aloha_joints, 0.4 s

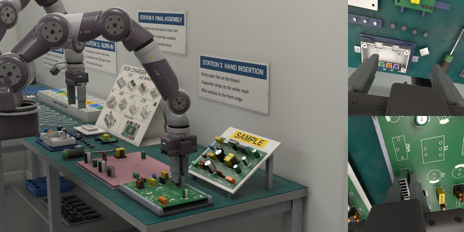R joints 27 47 25 77 0 31 63, 461 -392 40, 0 0 -100, -100 0 0, 16. L joints 16 28 12 110 0 30 -16, 418 290 155, 0 0 -100, 0 -100 0, 94. Torso joints 764. Base. Camera -356 -1762 555, 49 84 -21, 86 -51 -1
[0.278, 0.493, 0.205, 1.914, 0.001, 0.530, -0.278, 1.00, 0.472, 0.825, 0.438, 1.337, 0.001, 0.540, 1.096, 0.17, 0.764, 0.000, 0.000, 0.000]

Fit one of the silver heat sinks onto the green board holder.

[0.278, 0.494, 0.204, 1.914, 0.000, 0.530, -0.278, 1.00, 0.472, 0.834, 0.441, 1.334, 0.001, 0.531, 1.095, 0.11, 0.764, 0.000, 0.000, 0.000]
